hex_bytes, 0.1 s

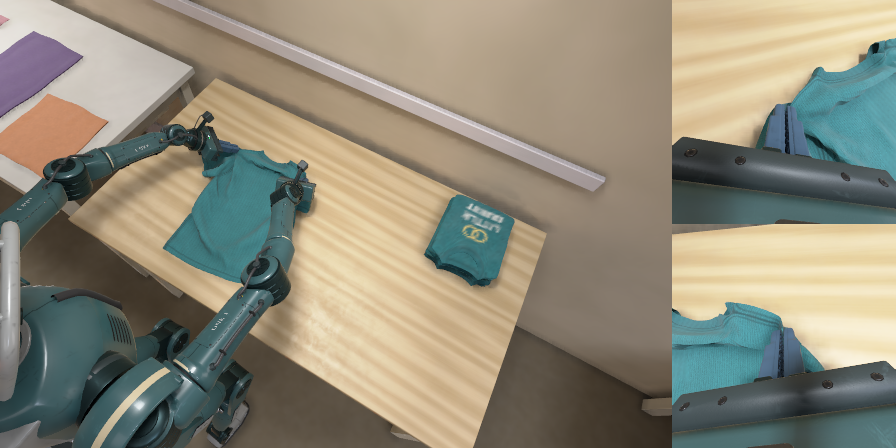R -70 1015 681, 20 67 72, 97 -2 -25, 3. L -309 1019 812, 67 67 32, 44 -1 -90, 2. Base. Camera 1844, 3 89 46, 100 -3 0

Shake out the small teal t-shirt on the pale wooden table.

8018018008137F0810CCE80580180A800800800CD6800800800
